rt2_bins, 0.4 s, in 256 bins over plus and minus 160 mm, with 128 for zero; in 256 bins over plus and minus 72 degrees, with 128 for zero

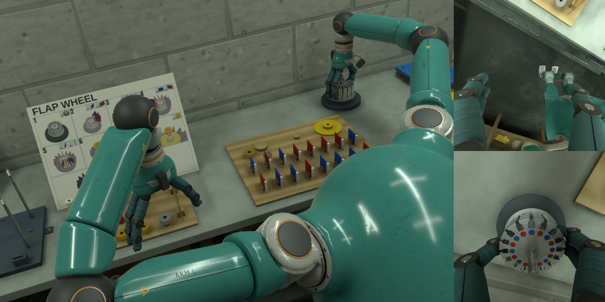R 543 -542 50, 1 0 -100, 0 100 0, 76, tips 0 -44 145, 12 48 146, -12 49 146. L 313 319 207, 0 0 -100, 0 -100 0, 126, tips 0 75 145, 12 -74 147, -12 -74 147. Base. Camera -274 571 777, 67 -48 -57, -65 -75 -13

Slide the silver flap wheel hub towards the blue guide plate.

0 96 117 128 128 128 128 132 128 128 128 128 128 128 128 128 128 128 128 128 128 128 128 0 128 128 128 128 128 128 128 128 128 128 128 128
